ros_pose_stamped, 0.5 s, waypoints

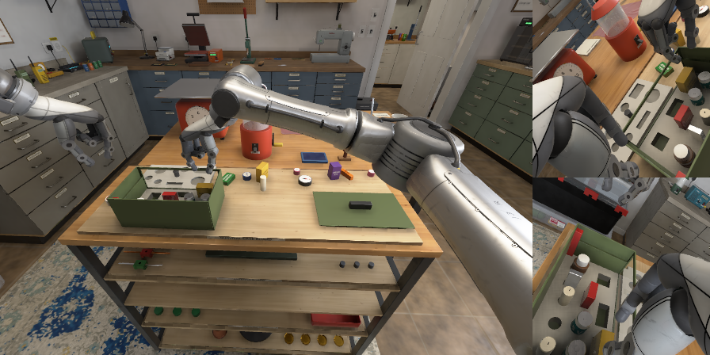R 616 197 984, -6 4 -100, 24 97 2, 13, tips 15 30 134, 16 71 135, 7 47 80, -11 43 71. L 561 407 1044, 0 0 -100, -88 47 0, 10, tips 15 -32 134, 16 -70 136, 7 -47 80, -11 -44 71. Base. Head 3 36. Camera 143 7 1306, 81 4 -59, 5 -100 0
right_pose: {position: {x: 0.6161, y: 0.1966, z: 0.9839}, orientation: {x: -0.121, y: -0.992, z: -0.016, w: 0.034}}
right_gripper: {position: 0.0131}
right_thumb: {thumb_x: 0.0151, thumb_y: 0.0298, thumb_z: 0.1345}
right_index: {index_x: 0.0164, index_y: 0.0711, index_z: 0.1353}
right_middle: {middle_x: 0.0067, middle_y: 0.0470, middle_z: 0.0801}
right_ring: {ring_x: -0.0108, ring_y: 0.0434, ring_z: 0.0710}
left_pose: {position: {x: 0.5606, y: 0.4068, z: 1.0443}, orientation: {x: -0.512, y: 0.859, z: -0.001, w: 0.000}}
left_gripper: {position: 0.0102}
left_thumb: {thumb_x: 0.0154, thumb_y: -0.0317, thumb_z: 0.1342}
left_index: {index_x: 0.0163, index_y: -0.0695, index_z: 0.1358}
left_middle: {middle_x: 0.0067, middle_y: -0.0466, middle_z: 0.0801}
left_ring: {ring_x: -0.0107, ring_y: -0.0436, ring_z: 0.0712}
base: {forward: 0.0000, left: 0.0000, turn_left: 0.000}
head: {pan: 0.046, tilt: 0.629}

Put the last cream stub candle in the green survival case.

right_pose: {position: {x: 0.6890, y: 0.0507, z: 0.9507}, orientation: {x: -0.243, y: -0.967, z: -0.025, w: 0.080}}
right_gripper: {position: 0.0135}
right_thumb: {thumb_x: 0.0149, thumb_y: 0.0297, thumb_z: 0.1345}
right_index: {index_x: 0.0157, index_y: 0.0712, index_z: 0.1353}
right_middle: {middle_x: 0.0066, middle_y: 0.0466, middle_z: 0.0800}
right_ring: {ring_x: -0.0108, ring_y: 0.0438, ring_z: 0.0708}
left_pose: {position: {x: 0.5604, y: 0.4067, z: 1.0445}, orientation: {x: -0.512, y: 0.859, z: -0.001, w: 0.000}}
left_gripper: {position: 0.0095}
left_thumb: {thumb_x: 0.0155, thumb_y: -0.0310, thumb_z: 0.1341}
left_index: {index_x: 0.0161, index_y: -0.0692, index_z: 0.1358}
left_middle: {middle_x: 0.0066, middle_y: -0.0467, middle_z: 0.0803}
left_ring: {ring_x: -0.0106, ring_y: -0.0433, ring_z: 0.0708}
